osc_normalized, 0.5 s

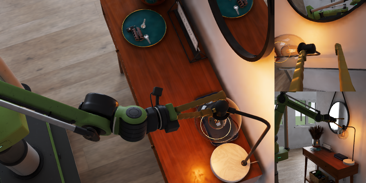R 429 822 557, 1 97 -26, 0 26 97, 96. Camera 818 521 1697, -40 8 -91, 32 94 -6

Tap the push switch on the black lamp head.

[0.001, -0.129, 0.001, 0.000, 0.000, 0.000, -1.00]
